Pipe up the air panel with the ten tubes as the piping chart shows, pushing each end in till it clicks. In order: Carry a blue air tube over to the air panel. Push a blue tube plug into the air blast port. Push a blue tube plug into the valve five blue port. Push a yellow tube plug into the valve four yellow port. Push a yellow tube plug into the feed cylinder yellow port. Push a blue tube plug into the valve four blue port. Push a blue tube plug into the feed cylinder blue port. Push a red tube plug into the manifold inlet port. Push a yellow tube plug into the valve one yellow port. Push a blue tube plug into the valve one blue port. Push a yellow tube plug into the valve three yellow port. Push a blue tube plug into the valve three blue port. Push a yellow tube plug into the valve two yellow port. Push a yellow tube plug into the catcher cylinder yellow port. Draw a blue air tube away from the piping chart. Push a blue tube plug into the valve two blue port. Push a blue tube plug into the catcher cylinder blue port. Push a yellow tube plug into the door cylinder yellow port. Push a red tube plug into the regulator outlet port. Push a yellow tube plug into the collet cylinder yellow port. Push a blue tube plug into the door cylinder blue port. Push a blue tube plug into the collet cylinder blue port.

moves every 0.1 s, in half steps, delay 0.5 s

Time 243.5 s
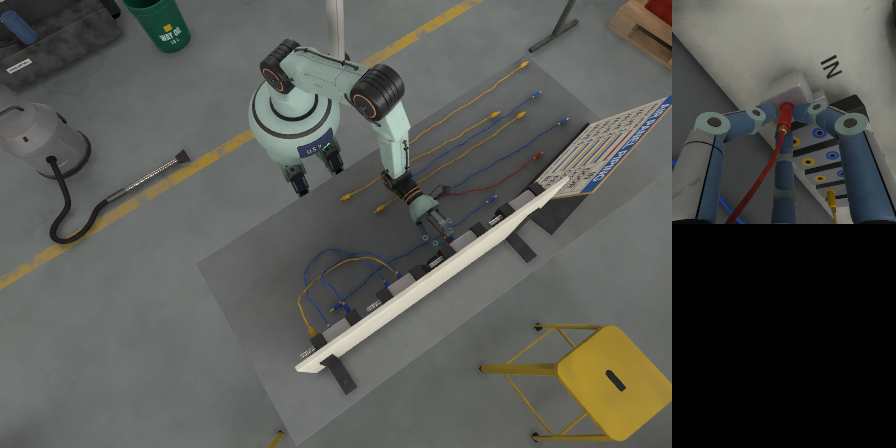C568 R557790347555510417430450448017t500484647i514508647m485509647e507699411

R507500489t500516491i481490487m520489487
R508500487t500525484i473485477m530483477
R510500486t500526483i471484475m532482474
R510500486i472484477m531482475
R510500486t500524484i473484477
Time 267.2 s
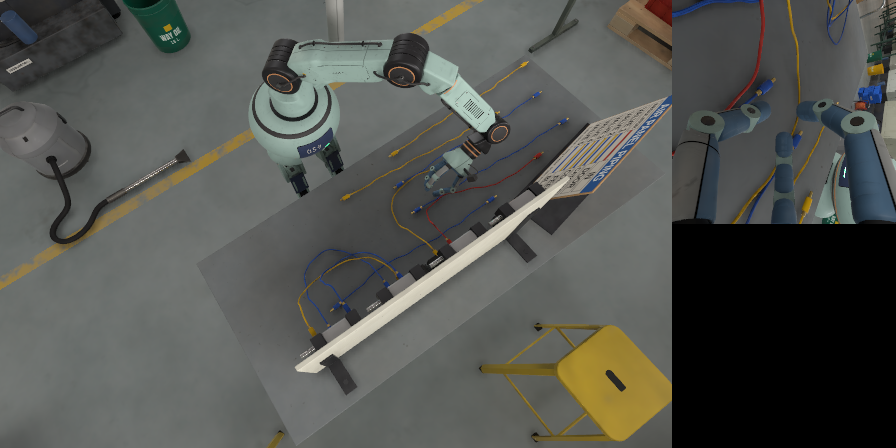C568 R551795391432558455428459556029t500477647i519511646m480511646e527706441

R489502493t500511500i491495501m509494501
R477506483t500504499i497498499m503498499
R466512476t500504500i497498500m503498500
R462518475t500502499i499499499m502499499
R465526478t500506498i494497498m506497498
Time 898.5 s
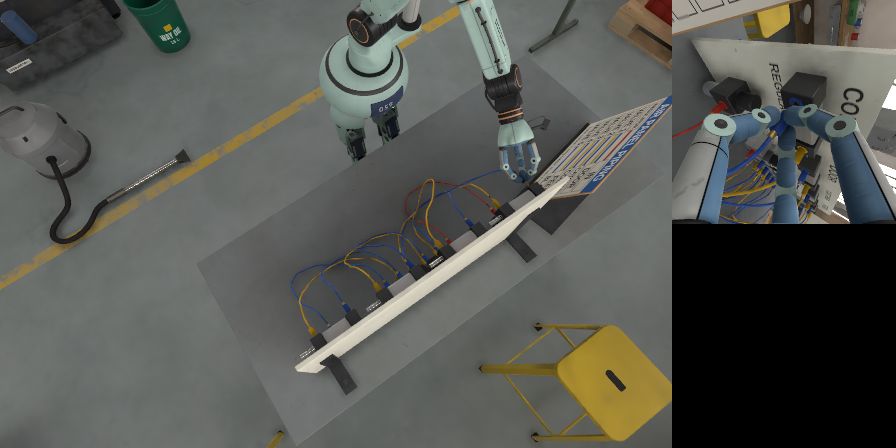C568 R604750378525555420464428440008t500487646i509504646m490509646e543657472

Rt500506497i495498497m508492495
R499500498
R501500496
hold
R503500497
R503500497
R502500495
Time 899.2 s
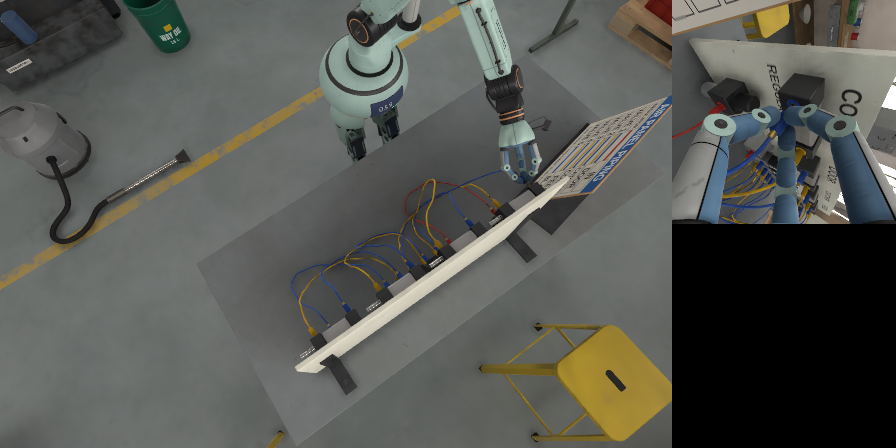C568 R604750377525555420464428440008t500487646i509504646m490509646e544657472

R502500495
R504500494
R506500492t500507497i495498497
Ri494497497m510492494
Rt500509496i493497496m511491493
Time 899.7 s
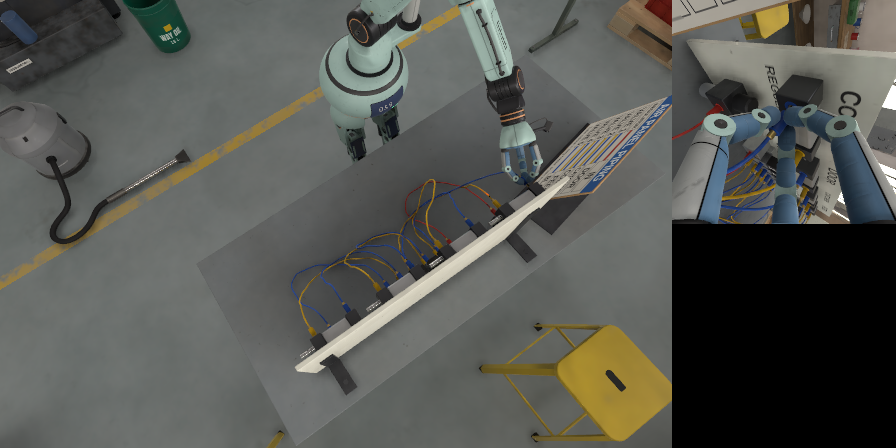C568 R605750376525555420464428440008t500487646i508504645m490509646e544657471

R503500497m512491493
hold
Rt500507497i495497497m509493495
Rt500502499i498499499m503497498
R500500500t500499500i501501500m499500500
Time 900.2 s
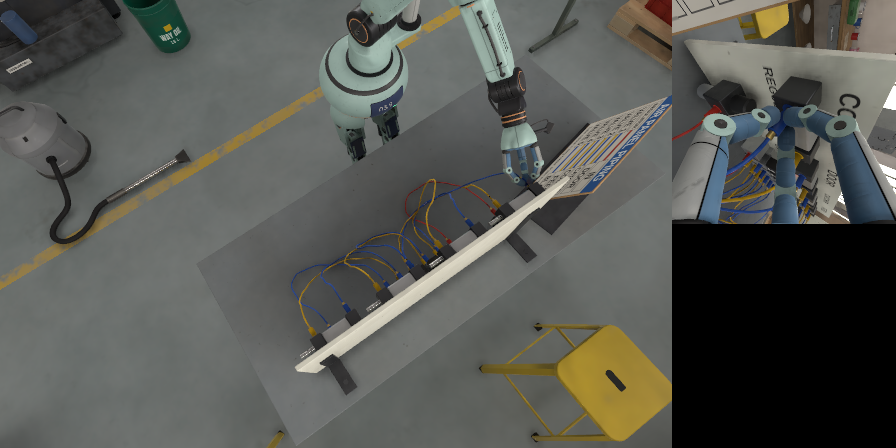C568 R605750375525555420464428440007t500487646i508503645m490509646e545658471

Rt500497500i503502500m497501500
Rt500495500i504503500m496502500
hold
Rt500498500i504502501m498501500
Ri504502501m499499500
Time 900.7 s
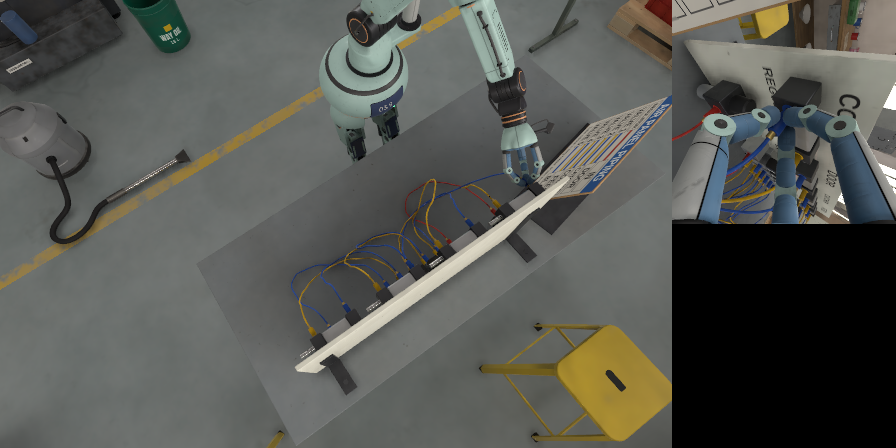C568 R605750375525555420464428440008t500487646i508503645m489509646e545658471

R499500498497500499500i504503501m499499500
R496502499487494492500t500499500m499499500
R495506504478488485500i503503501
R496508506474484481500
R496508508472482480500i501501501
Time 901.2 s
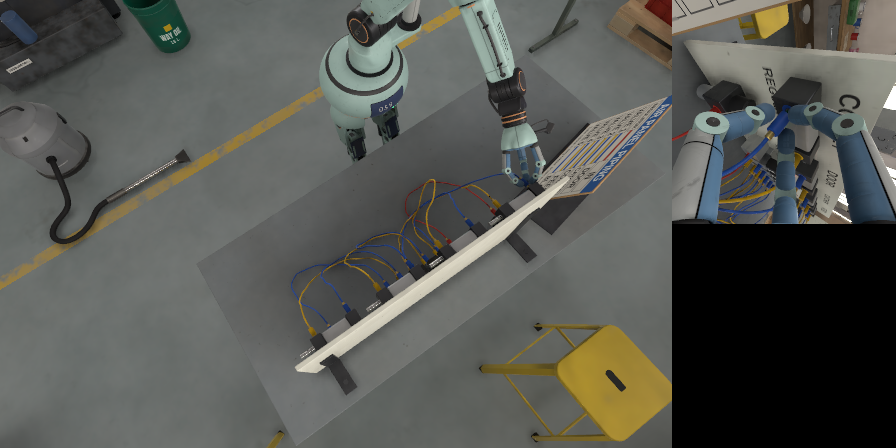C568 R605750375525555420464428440018t500482646i513506645m485511646e545658471

R496508506471482478500m499500500
R496508506472484480500
R496510506474486481500
R495508504477486483500
R496504501483492489500
